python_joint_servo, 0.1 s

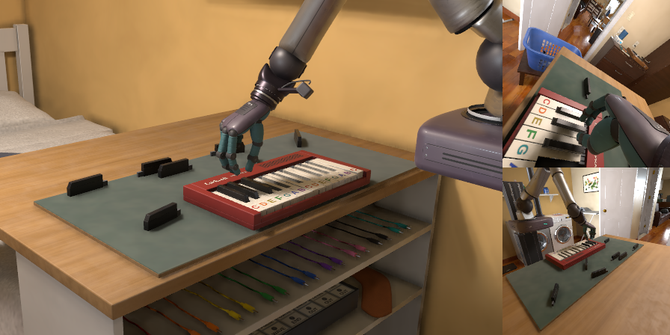R joints -38 46 -24 105 -92 -45 53, 474 254 92, 0 1 -100, 24 97 1, 19, tips 15 30 124, 24 63 125, 6 64 125, -9 40 63, -22 39 58. Torso joints 727. Base. Camera -355 1107 496, 65 -69 -32, -72 -69 3
arm.servo_j([-0.655, 0.804, -0.410, 1.835, -1.605, -0.788, 0.933])
arm.gripper.move(0.019)
arm.move_thumb(0.015, 0.030, 0.124)
arm.move_index(0.024, 0.063, 0.125)
arm.move_middle(0.006, 0.064, 0.125)
arm.move_ring(-0.009, 0.040, 0.063)
arm.move_little(-0.022, 0.039, 0.058)
torso.move(0.727)
base.move(0.000, 0.000, 0.000)

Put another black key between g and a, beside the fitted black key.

arm.servo_j([-0.821, 0.794, -0.358, 1.824, -1.291, -0.409, 1.180])
arm.gripper.move(0.022)
arm.move_thumb(0.015, 0.028, 0.125)
arm.move_index(0.024, 0.065, 0.125)
arm.move_middle(0.006, 0.065, 0.125)
arm.move_ring(-0.009, 0.040, 0.065)
arm.move_little(-0.022, 0.039, 0.060)
